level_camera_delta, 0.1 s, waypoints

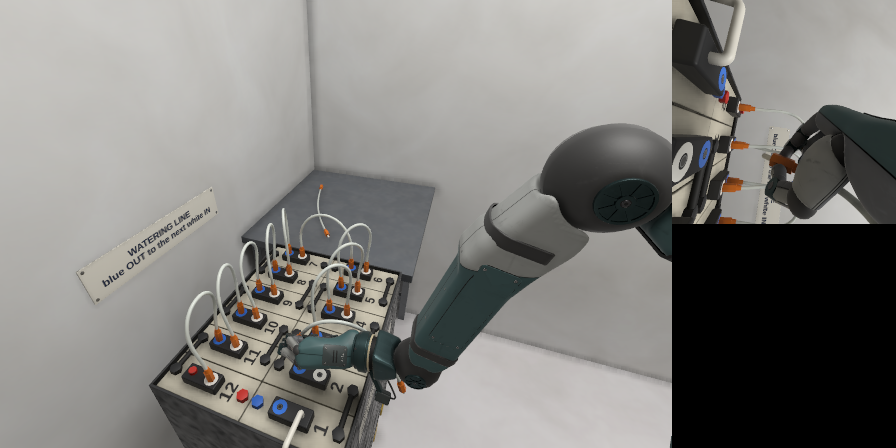R -85 516 397, -57 41 71, -82 -37 -44, 2, tips 19 33 107, 18 55 110, 7 45 63. Base. Camera 1479, 0 54 84, 100 1 0

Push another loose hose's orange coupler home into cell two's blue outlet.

R500508500500500496498t501523483i508472472m500500500 B500500500
